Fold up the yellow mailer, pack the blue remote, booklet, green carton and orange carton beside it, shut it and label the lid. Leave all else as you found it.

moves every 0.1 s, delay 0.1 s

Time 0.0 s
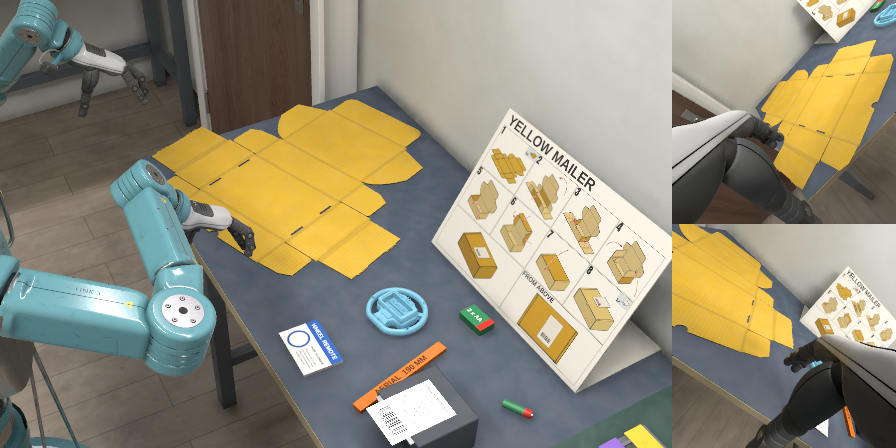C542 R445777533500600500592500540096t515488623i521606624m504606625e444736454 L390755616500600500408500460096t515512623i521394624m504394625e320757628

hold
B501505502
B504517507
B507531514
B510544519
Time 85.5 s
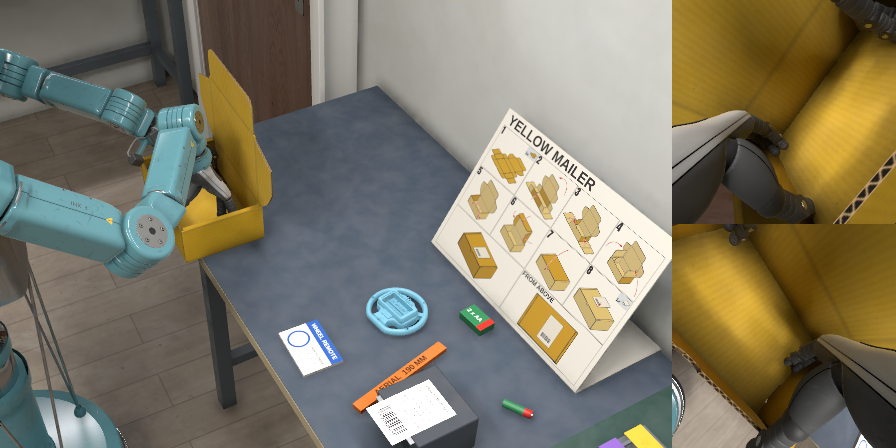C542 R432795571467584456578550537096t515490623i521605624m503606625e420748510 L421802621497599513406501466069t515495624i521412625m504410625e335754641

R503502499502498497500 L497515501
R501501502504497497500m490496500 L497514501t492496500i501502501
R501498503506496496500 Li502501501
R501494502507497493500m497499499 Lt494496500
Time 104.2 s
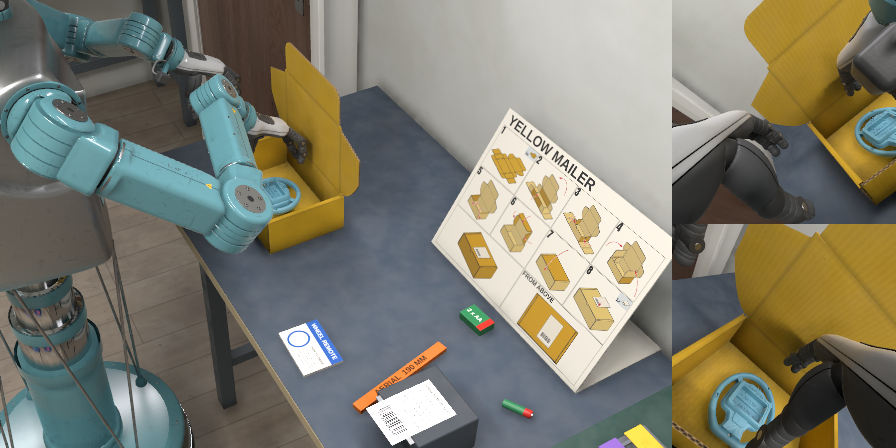C542 R466778599502600499588498548096t515489623i521605625m504606626e459742517 L436769635512599499413510452071t515496624i522410626m504411625e359750671

R512500445e503491445
R512501444
R512501444499501500500
R512501445
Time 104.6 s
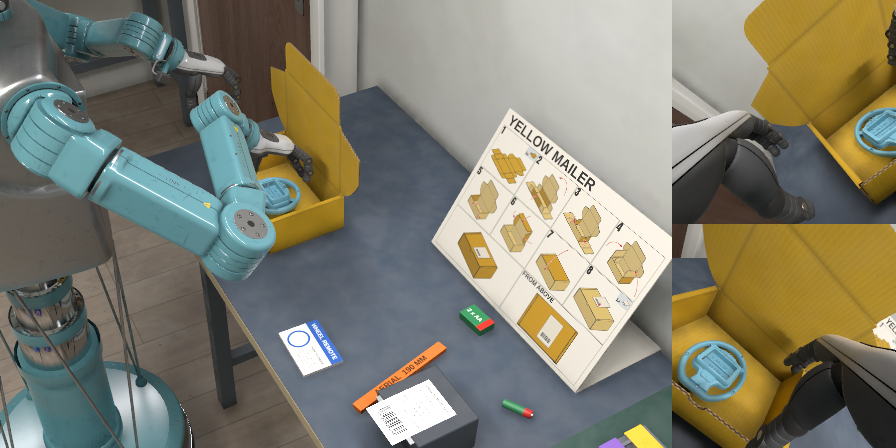C542 R471778575503600498588498547096t515489623i521605625m504606626e459737492 L436769635512599499413510452071t515496624i522410626m504411625e359750671

R512501445500501501500
R512500445
R512500445500501500500
R512501445
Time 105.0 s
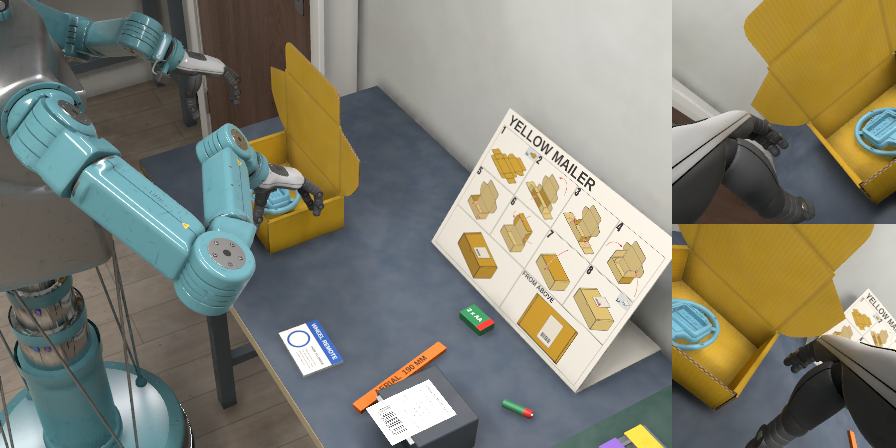C542 R476778552502600499589499546096t515489623i521605625m504606626e451725467 L436769635512599499413510452071t515496624i522410626m504411625e359750671

R512501444499501500500
R512500444
R512500445500501501500
R512500445
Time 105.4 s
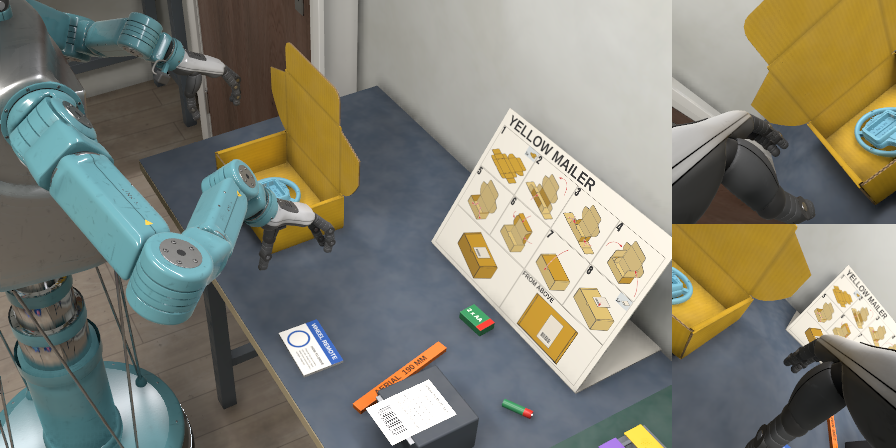C542 R480778531502600498589499545096t515489623i521605625m504606626e440705451 L436769635512599499413510452071t515496624i522410626m504411625e359750671

R512500445500501500500
R512500448e476466489
R507500467500501500500
R503500489
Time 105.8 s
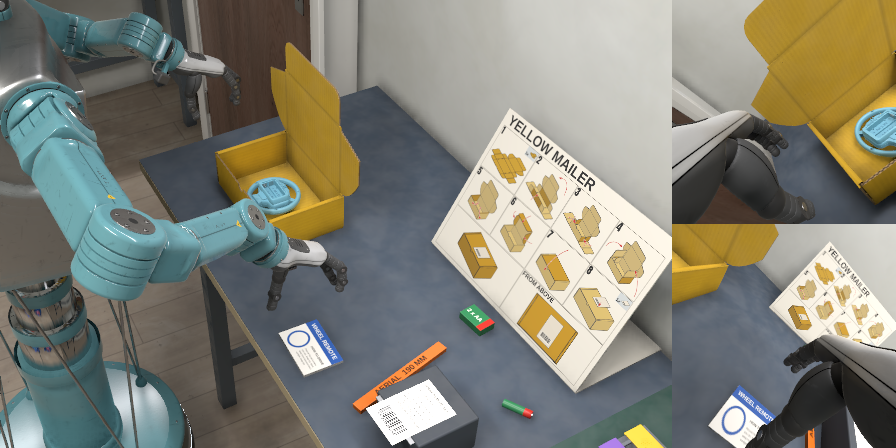C542 R486778507502600498590499544096t515489623i521605625m504606626e430690446 L436769635512599499413510452071t515496624i522410626m504411625e359750671

hold
hold
R500514500t500502501i500497501m500498500
R501528500t500504501i500495501m500496500
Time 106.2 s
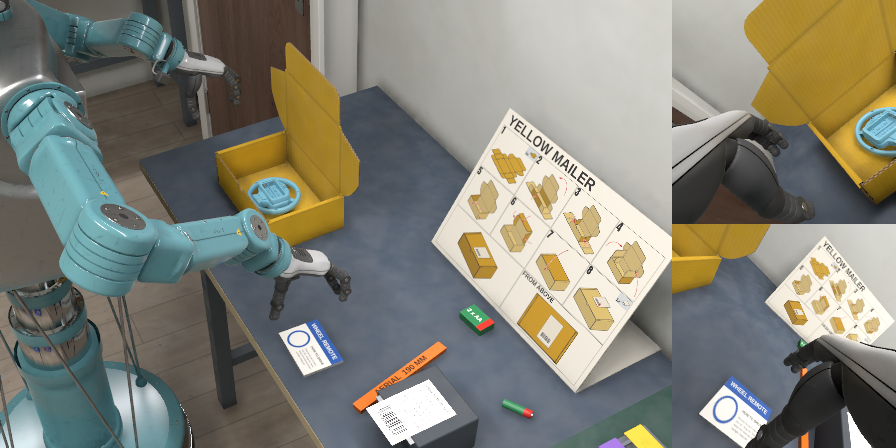C542 R486779507502600498590499544096t515489623i521605625m504606626e431692446 L436769635512599499413510452071t515496624i522410626m504411625e359750671

R502533500t500505501
R501533500500499500500t500506501i500495500m500496500
R501533500i500496500m500496500
R501531499t500503500m500496500
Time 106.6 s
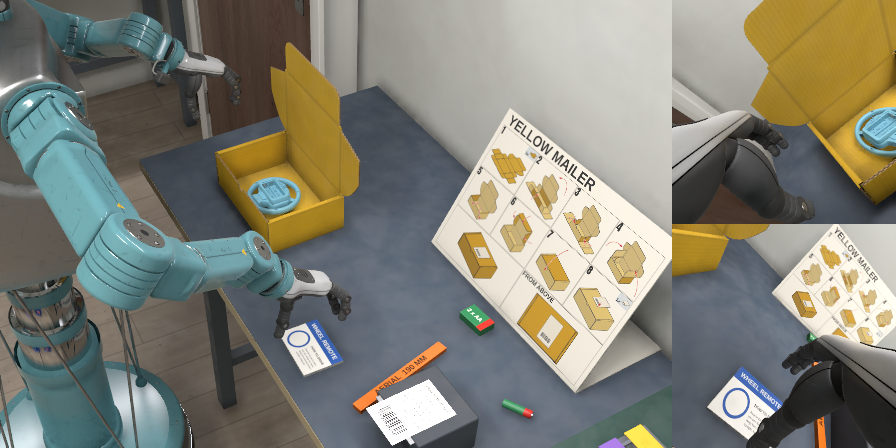C542 R486793507502600498590499545090t515494624i521598626m504601626e436701448 L436769635512599499413510452071t515496624i522410626m504411625e359750671

R501526499m500496500
R500519500
R500510500
Rt500497499m500500499
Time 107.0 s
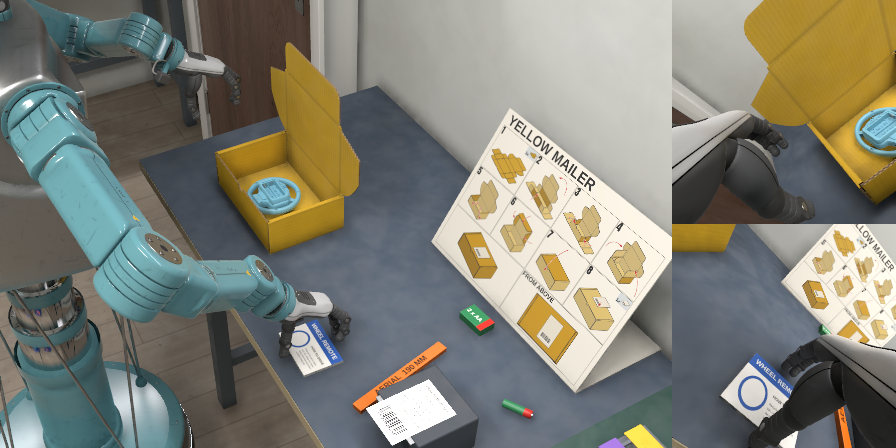C542 R486803507502600498589499545084t515497625i521596626m504597626e438706450 L436769635512599499413510452071t515496624i522410626m504411625e359750671

Rt500502501i500497500m500498500
Rt500501500i500500499m501500500
Ri500501500
Rm500501500
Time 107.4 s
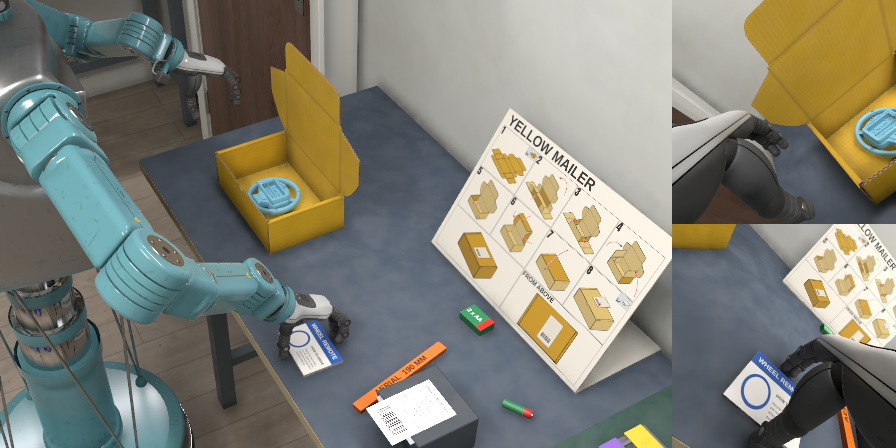C542 R487803507502600498590499545083t515498625i521595625m505596625e438706450 L436769635512599499413510452071t515496624i522410626m504411625e359750671

Ri500501500
hold
R500500499
hold
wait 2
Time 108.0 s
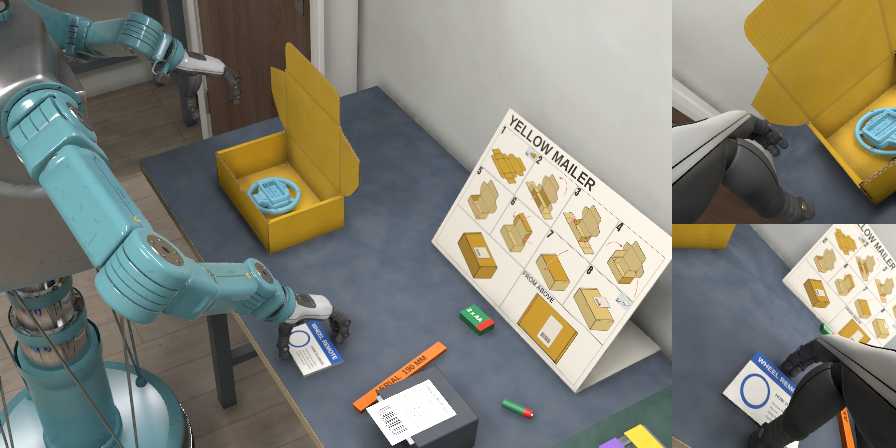C542 R487803507502600498590499545084t515497625i521596625m504596625e438706450 L436769635512599499413510452071t515496624i522410626m504411625e359750671

Rt500504500i500495500m500495500
hold
Rt500504500i500495500m500495500
Rt500504500i500495500m500495500
Rt500504500i500494500m500495500
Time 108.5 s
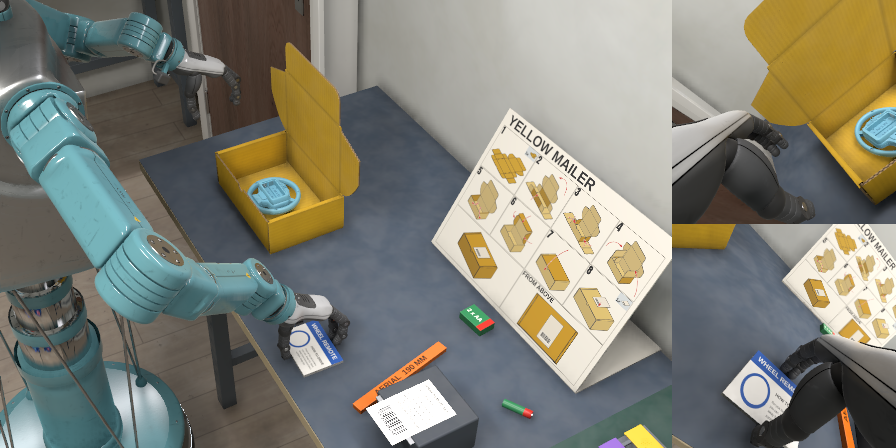C542 R487803507502600498590499545073t515502625i521590625m504590625e438706450 L436769635512599499413510452071t515496624i522410626m504411625e359750671

Rt500504500i500495500m500495500
Rt500499500i500499500m500500499
Rt500507500i500496500m500499499
Rm500499500
Rt500508500i500495500m500498500
R500500500i500494500m500497500
R500500500t500507500m500496500
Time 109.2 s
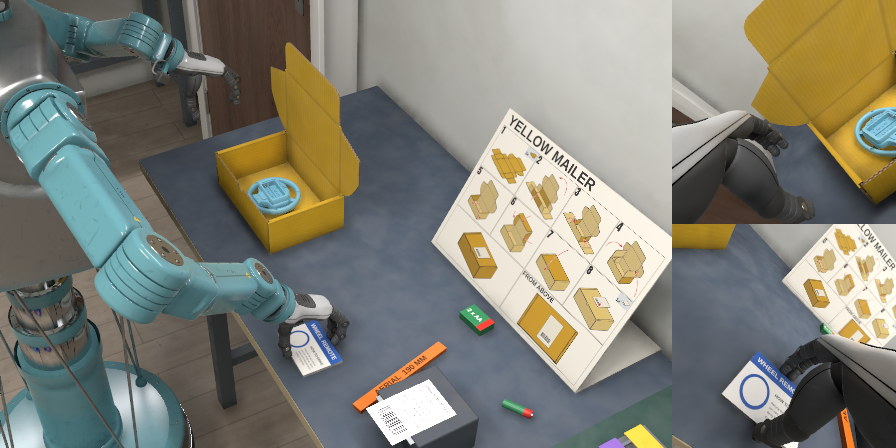C542 R486803507502600498590499545067t515505624i521587625m504587625e438706450 L436769635512599499413510452071t515496624i522410626m504411625e359750671

R500500500
R500500500t500507500i500495500m500497500
Rt500508500i500495500m500496500
Rt500508500i500494500m500496500
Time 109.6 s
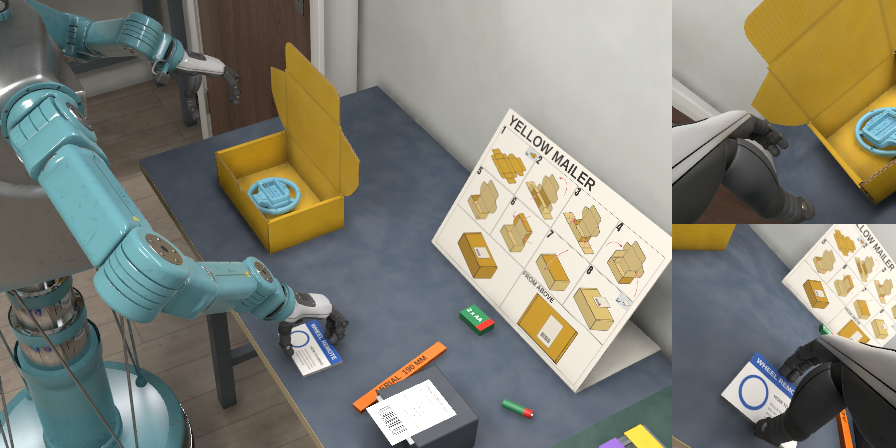C542 R486802507502600498590499545059t515510624i521582625m504584625e438705450 L436769635512599499413510452071t515496624i522410626m504411625e359750671

Rt500508500i500494500m500496500
Rt501508500m500496500
Rt501509499i500494499m500495499
Rt501511499i500493499
Rt501512499i500492499
hold
Rt501514498i500491499m500494499
R500498500t501515498i500490499
R499491500t501516498i500489499m500493499
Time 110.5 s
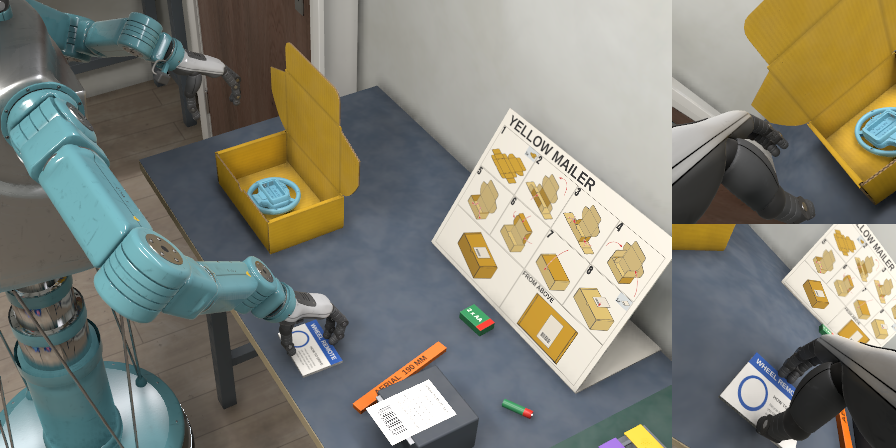C542 R486802507502600498590499545056t515511624i521581625m504583625e437705450 L436769635512599499413510452071t515496624i522410626m504411625e359750671

R500477500
R500462500
R500452501
R500449500
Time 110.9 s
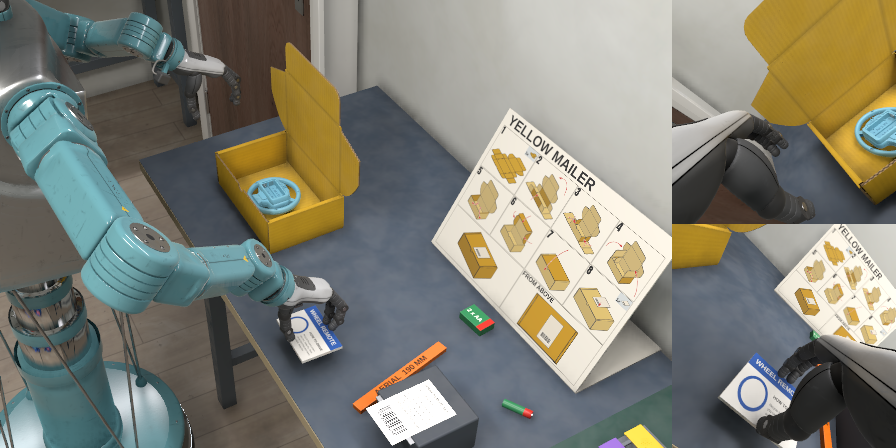C542 R486787507502600498590499544056t515511624i521580625m504583625e433696447 L436769635512599499413510452071t515496624i522410626m504411625e359750671

R498460511
R494481532500499500500
R491496547
R491501552
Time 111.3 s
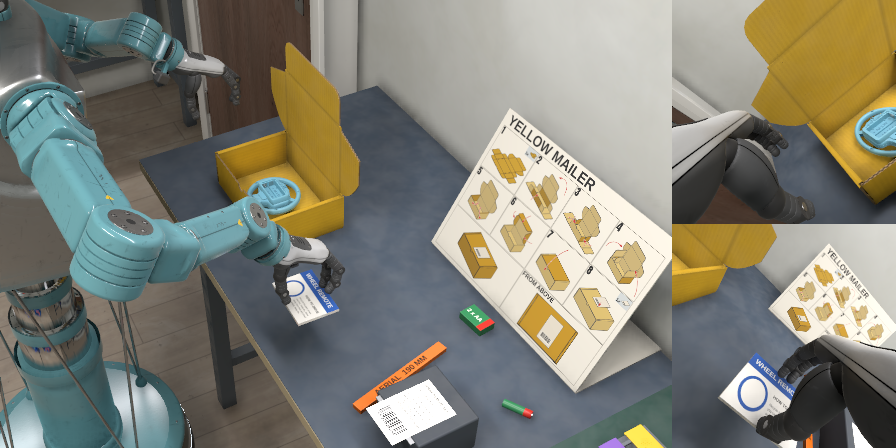C542 R484777518502600498589499545056t515511624i521580625m504583625e435697448 L436769635512599499413510452071t515496624i522410626m504411625e359750671

R491500551
R490500551500499500500
R490500551e527542531
R490500551e527539537
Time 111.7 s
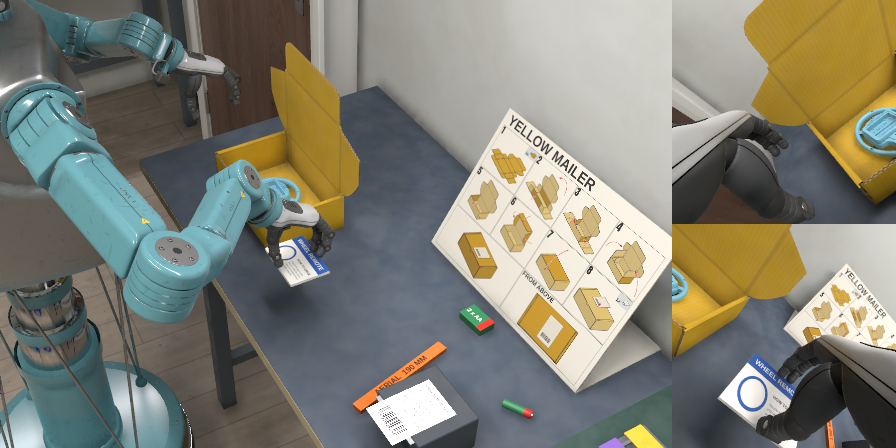C542 R479777543502600498589499546056t515511624i521580625m504583625e446716458 L436768635512599499413510452071t515496624i522410626m504411625e359750671

R490500551
R490500551500499500500
R490500551
R490500551
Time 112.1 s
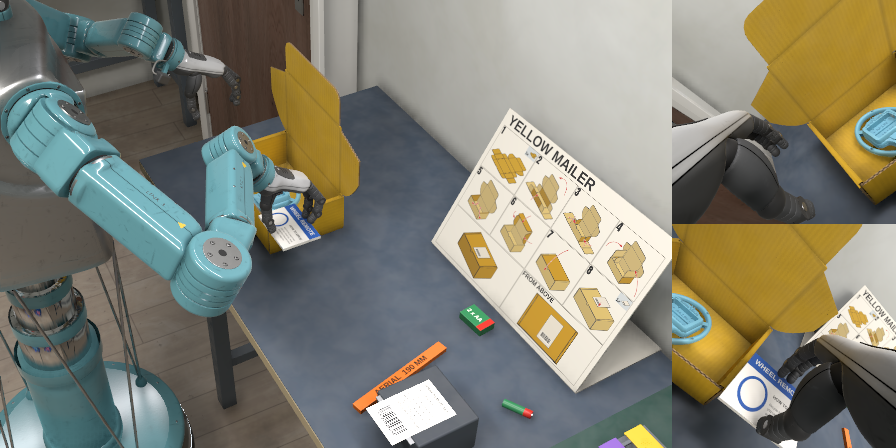C542 R476777563502600498588500547056t515511624i521580625m504583625e456731478 L436769635512599499413510452071t515496624i522410626m504411625e359750671

R490500551
R490500551501499500500e509516553
R490500551e507511553
R490499550e503509553
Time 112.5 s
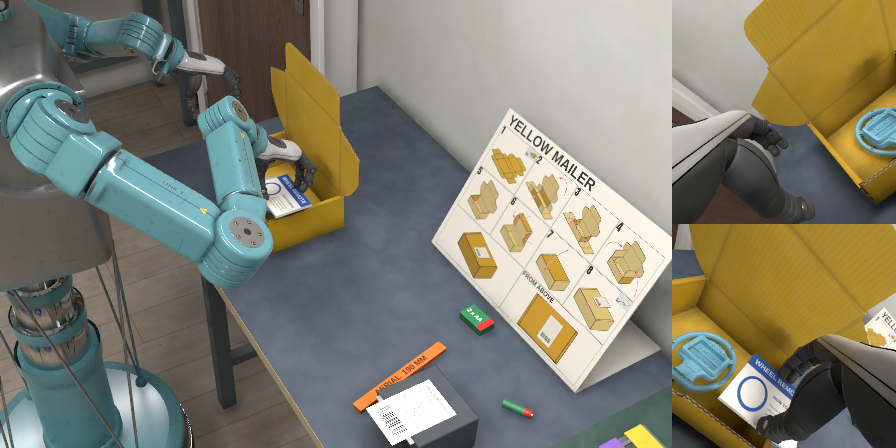C542 R471777585502600498588500547056t515511624i521580625m504583625e460739502 L436769635512599500413510452071t515496624i522410626m504411625e359750671

R490499550e499507553
R490500551500499499500e496504552
R492507539e494504538
R496519518e493507515
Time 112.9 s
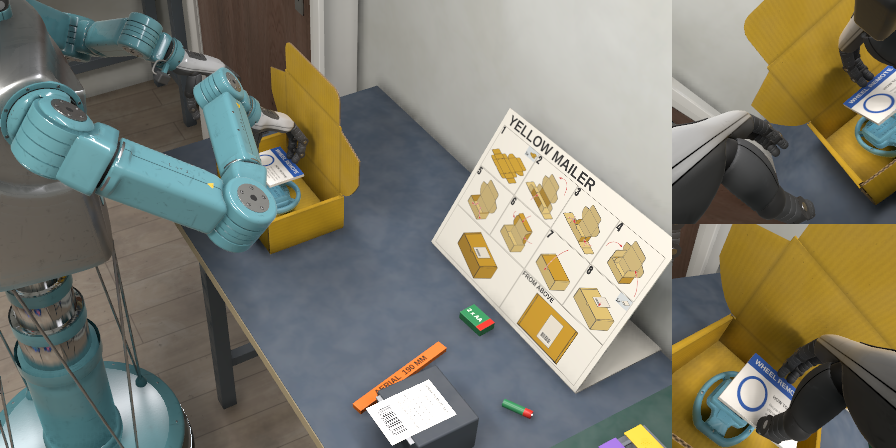C542 R467778605502600498588499548056t515511624i521580625m504583625e459741523 L436769635512599499413510452071t515496624i522410626m504411625e359750671

R499529503e493511499
R500531499
R500528500
R500521500
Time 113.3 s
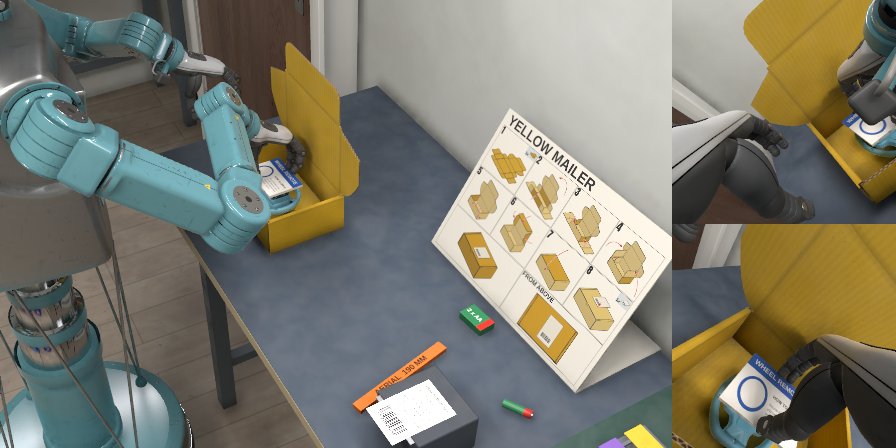C542 R467790606502600498588499548056t515511624i521580625m504583625e456746522 L436769635512599499413510452071t515496624i522410626m504411625e359750671

R500513499
hold
R500502500
hold
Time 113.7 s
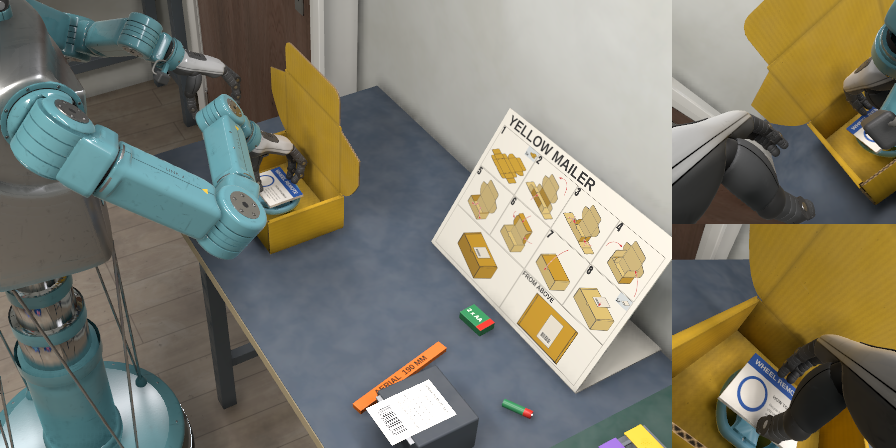C542 R467794606503600498588499548056t515511624i521580625m504583625e455747522 L436769635512599499413510452071t515496624i522410626m504411625e359750671

R500500500
Rt501514499i499492499m500495499 L501500511500503500500
Rt501503501i500502501m500503500 L501500531500508500500
R500491500t500490501i500513501m500511500 L502500546500511500500
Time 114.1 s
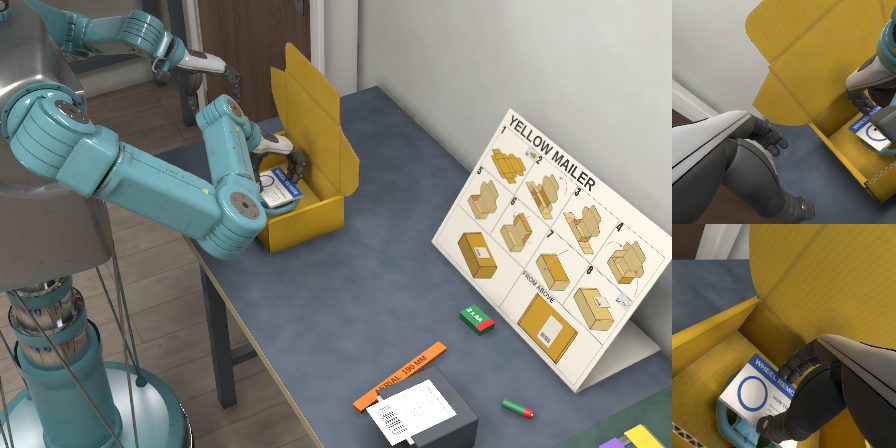C542 R467794606502600498588499548056t515511625i521581625m504584625e455747522 L437769641512599499411510456071t515496624i522410626m504411625e354747675

R499476500t500485500i500517500m500514500 L502500551499513500500
R498465497t500485499e510487501 L502499551499513500500
R495463492 L502499550500512499500
R500471483500496501500 L502499550500512499500
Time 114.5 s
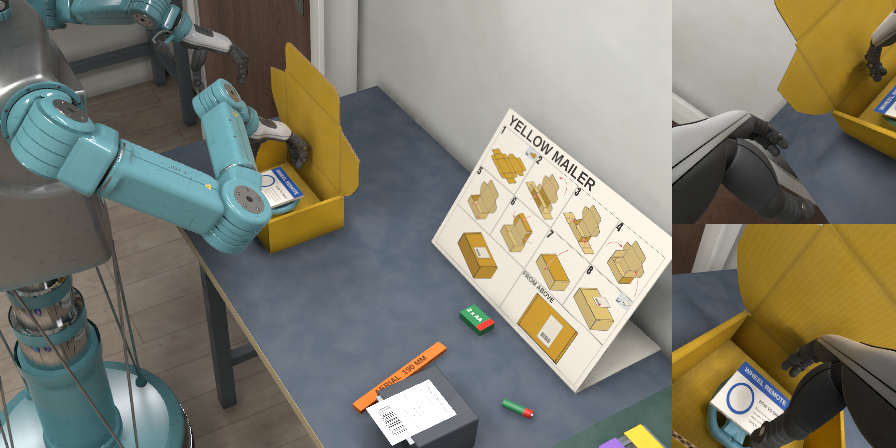C542 R466781604503600499588498548085t515497624i521597626m504597625e458743521 L437769663511599496404510474071t515496624i522410626m504411625e341737684

R511487471499488501500t500499500 L502499550500513499500
R520497463500483500500 L502499539500510499500
R523501461500481500500 L501499519
R523501461500481500500e502477444
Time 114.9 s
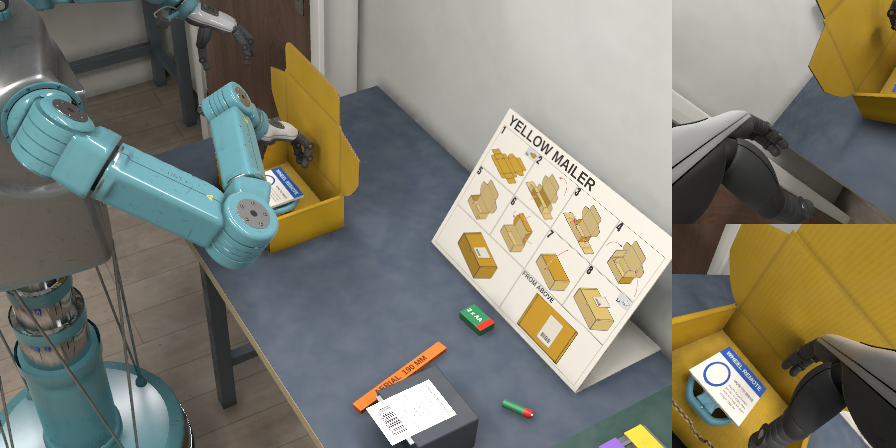C542 R473778590503600499575499566087t515496624i521597626m504597625e461738501 L438768678512599494401511487071t515496624i522410626m504411625e337731687

R522500461500481500500
R522500461500481501500
R523501461500481501500
R524500461500481500500
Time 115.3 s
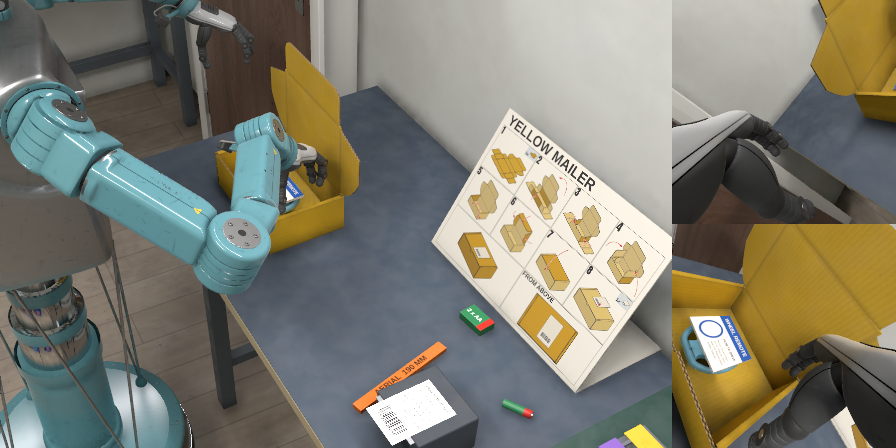C542 R482778573503600499553499585087t515496624i521597626m504597625e459727480 L438768678512599494401511487071t515496624i522410626m504411625e337731687

R523500461500481500500
R523500461500481500500
R523500461500481500500
R523501461499481500500
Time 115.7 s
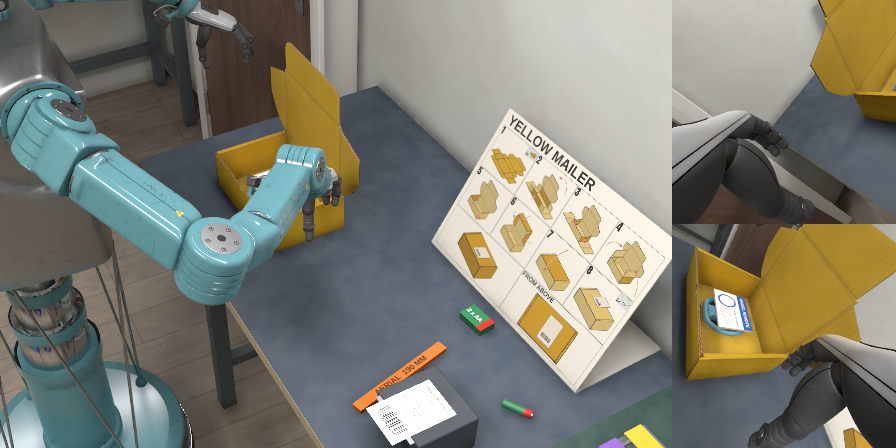C542 R494778554503600500524499597087t515496624i521597626m504597625e455718469 L438768678512599494401511487071t515496624i522410626m504411625e337731687

R522501461499481500500
R522500462500480500500
R522500462500480501500
R522500462500480501500
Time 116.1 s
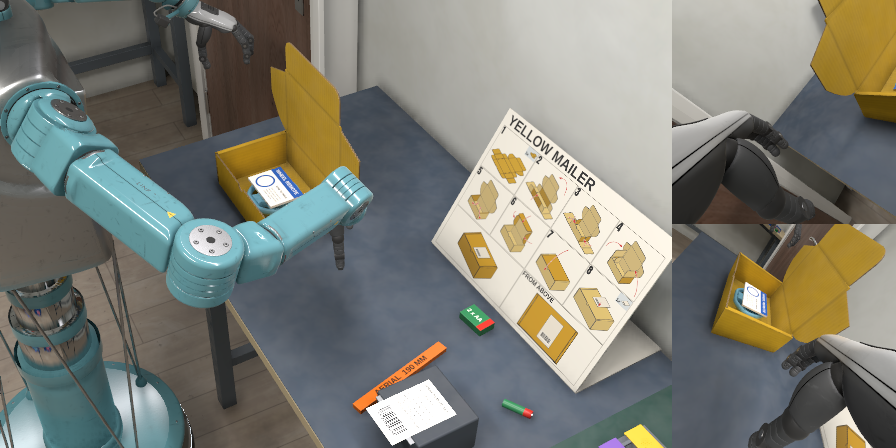C542 R502778539502600501499499600087t515496624i521597626m504597625e454717467 L438768678512599494401511487071t515496624i522410626m504411625e337731687

R522501462500480500500
R517501471500485499500
R508500486
R502500497499498500500
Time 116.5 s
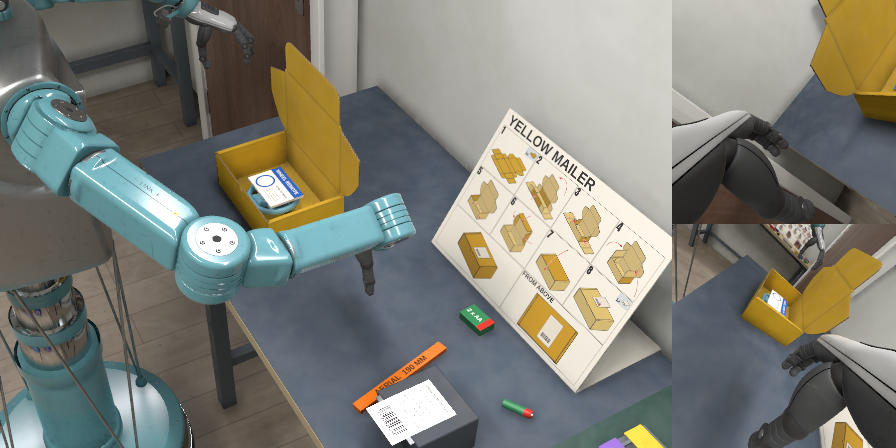C542 R509778528502600502479498598087t515496624i521597626m504597625e456718470 L438768678511599494401511487071t515496624i522410626m504411625e337731687

hold
hold
B499497502
B499490507
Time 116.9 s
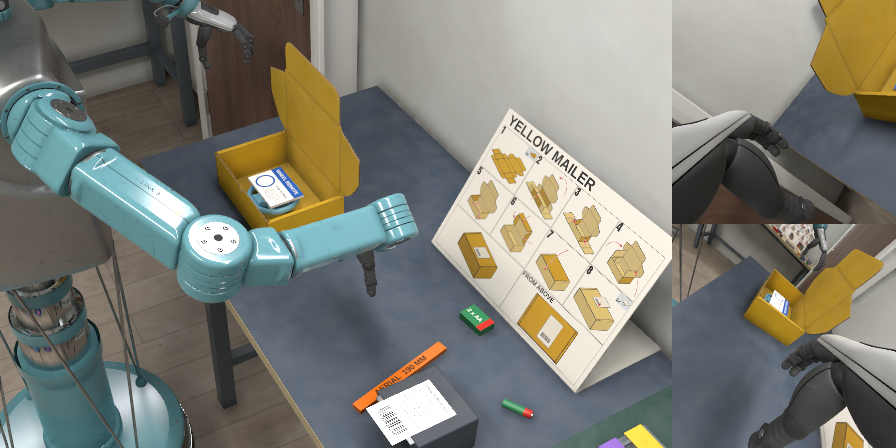C542 R510778528502600501478499597087t515496624i521597626m504597625e457718470 L438768678512599494401511487071t515496624i522410626m504411625e337731687

B499479514
B499468522
B499458529
L501500499 B499450534
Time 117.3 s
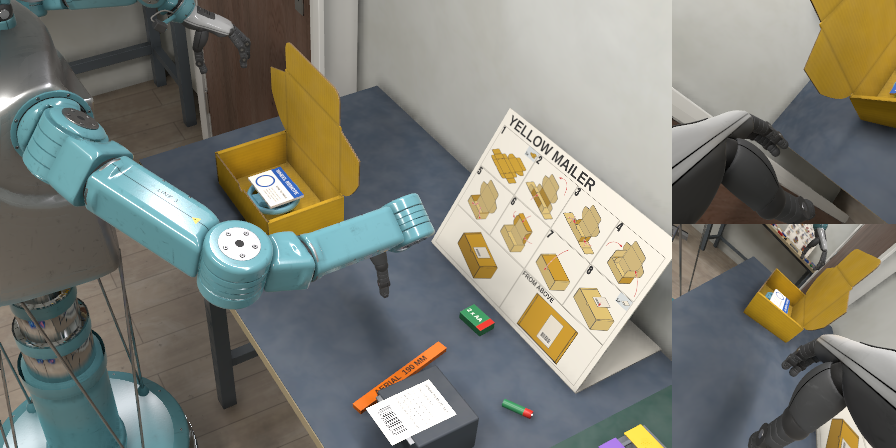C542 R519778526502600502470499596087t515496624i521597626m504597625e468718465 L436768670512599495403511479071t515496624i522410626m504411625e335731674

B499443538
B499439541
B499437543
B499437544
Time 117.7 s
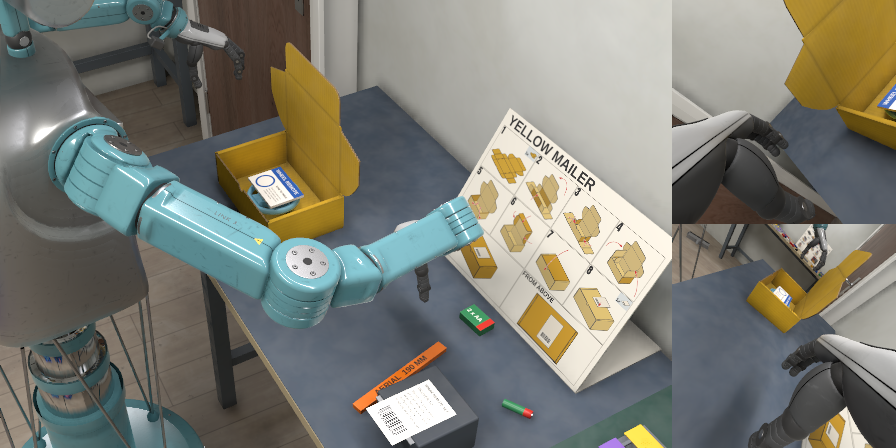C542 R533778523502600502460499592087t515496624i521597626m504597625e492718457 L435768657513599497406511468071t515496624i522410626m504411625e334731647

B499438543
B500441540
B500447536
B499454532
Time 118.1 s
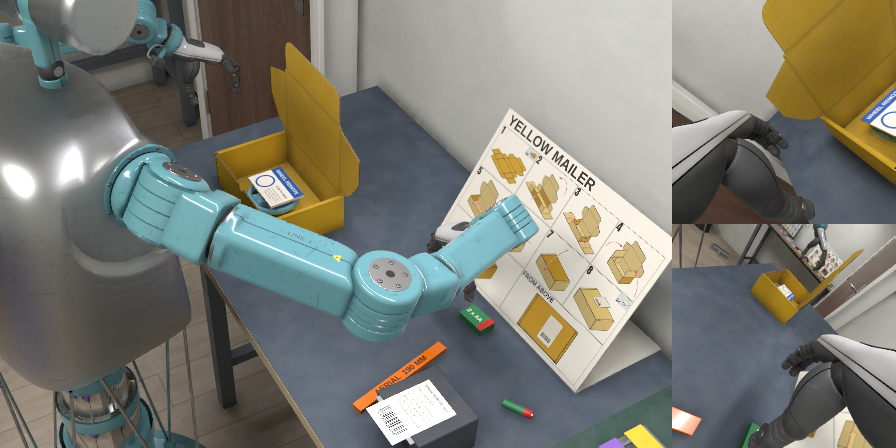C542 R552778523501600502447499585087t515496624i521597626m504597625e517718452 L435768642513599499411511456071t515496624i522410626m504411625e336731620

B499463526
B499472519
B499483512
B499493505
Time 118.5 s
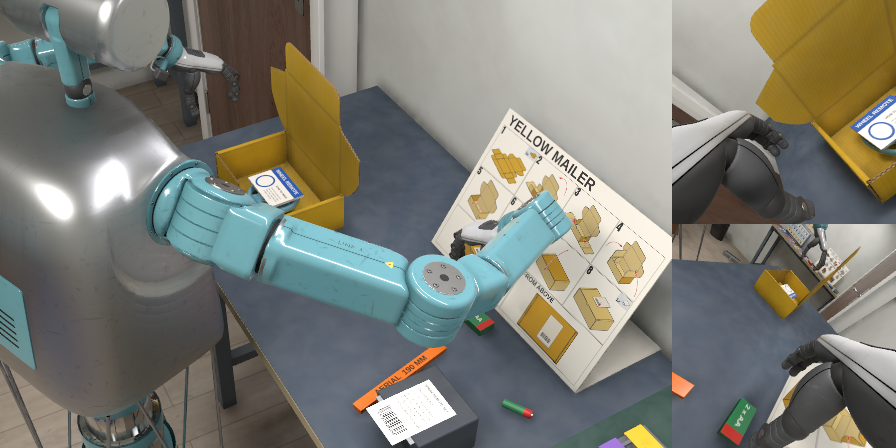C542 R558778524501600502443499582087t515496624i521597626m504597625e530718451 L436768637513599499413511451071t515496624i522410626m504411625e338731607

hold
hold
hold
hold
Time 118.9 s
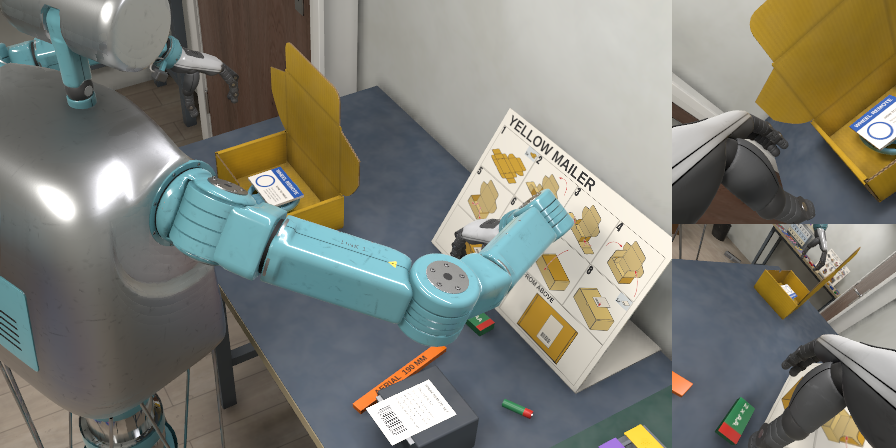C542 R558778524501600502443499582087t515496624i521597626m504597625e530718451 L435768637513599499413511451071t515496624i522410626m504411625e338731607

hold
hold
R501514499t500502500i500498500m500497500
R502527497t500505500i500496500m500495500
R502533496i500496500m500495500
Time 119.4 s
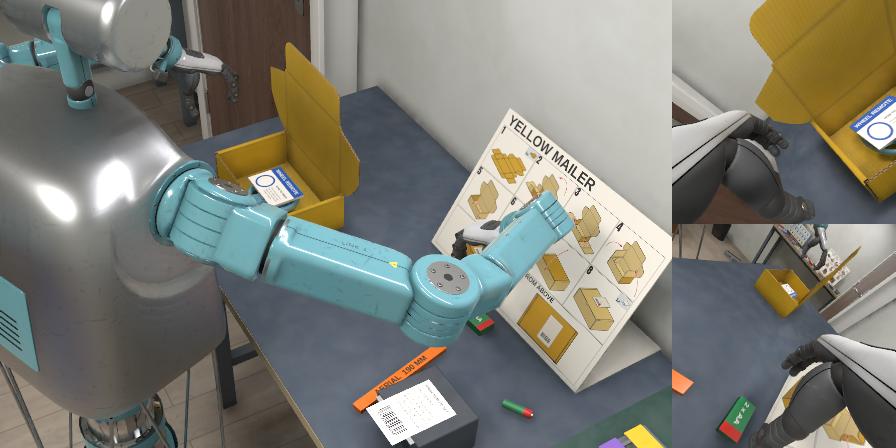C542 R558784523501600502443499582082t515498625i521595626m504595625e530721452 L435768637513599499413511451071t515496624i522410626m504411625e338731607

R503532497t500504500i500496500m500495500
R503532496500499500500t500504500i500496500m500495500
R502531497t500504500i500496500m500495500
R501526498t500504500i500496500m500495500
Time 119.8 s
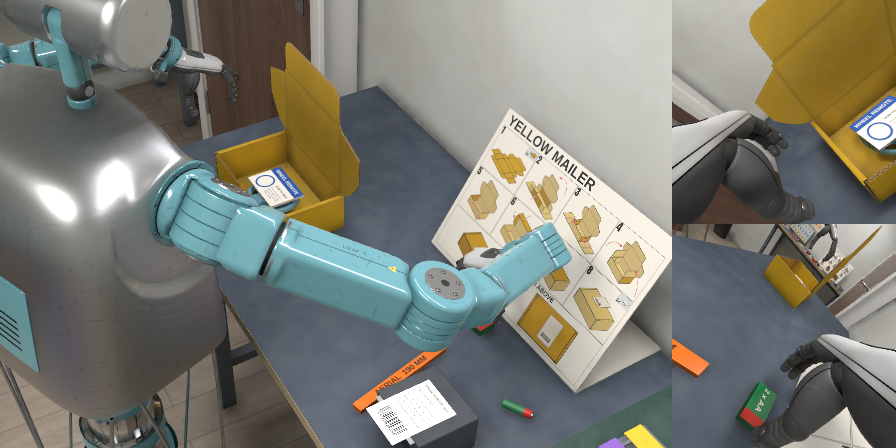C542 R559796522501600502442499582073t515503625i521591626m504589625e528727456 L435768637513599499413511451071t515496624i522410626m504411625e338731607

R500519499500500499500t500504500i500496500m500495500
R500510500t500504500i500496500m500495500
Rt500504500i500496500m500495500
R500500500t500504500i500496500m500495500
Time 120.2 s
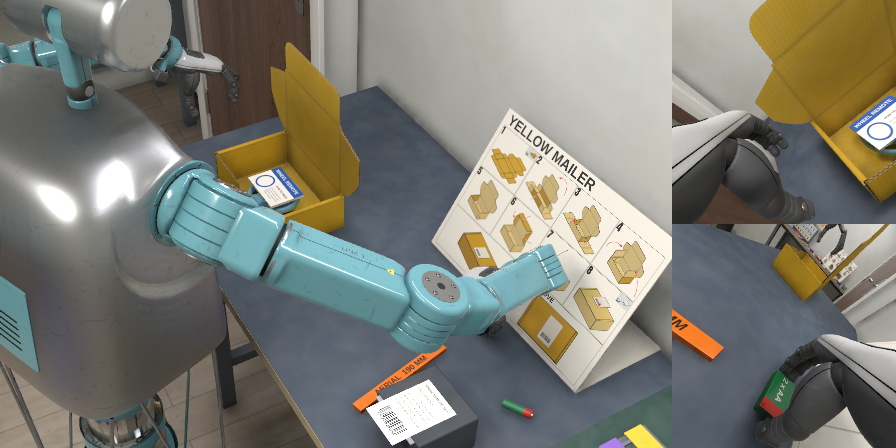C542 R559803522502600502442499582061t515508625i521585626m504583625e528730458 L435768637513599499413511451071t515496624i522410626m504411625e338731607

Rt500504500i500495500m500495500
Rt500504500i500495500m500495500
Rt500504500i500495500m500495500
Rt500499500i500495500m499500500
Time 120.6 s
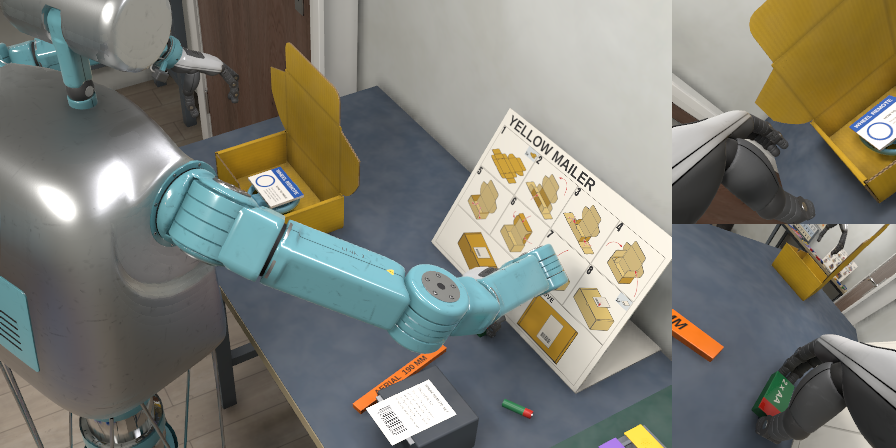C542 R559803522502600502442499582053t515511625i521579626m504578626e528730458 L435768637513599499413511451071t515496624i522410626m504411625e338731607

Ri500495500m500501500
Rt500503500i500499500m500498500
Rt500510499i500497499m500496499
Rt501515499i500494499m500495499
